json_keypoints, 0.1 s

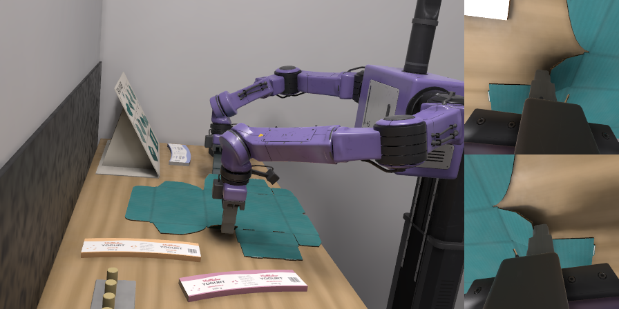R 529 -185 34, 1 14 -99, -3 -99 -14, 0. L 541 235 35, 0 -14 -99, -3 -99 14, 0. Base. Camera 718 1364 507, -14 -96 -25, -99 12 11
{"right": {"points": [527.8, -202.4, 153.1, 528.9, -175.6, 35.7, 528.2, -195.4, 32.9]}, "left": {"points": [540.9, 252.6, 153.9, 540.6, 225.3, 36.6, 541.2, 245.1, 33.7]}, "base": [0.0, 0.0, 0.000]}

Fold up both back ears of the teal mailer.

{"right": {"points": [527.0, -203.2, 165.0, 528.8, -157.8, 53.5, 528.2, -177.1, 47.5]}, "left": {"points": [540.2, 253.5, 164.8, 539.5, 207.7, 53.4, 540.0, 227.3, 47.3]}}
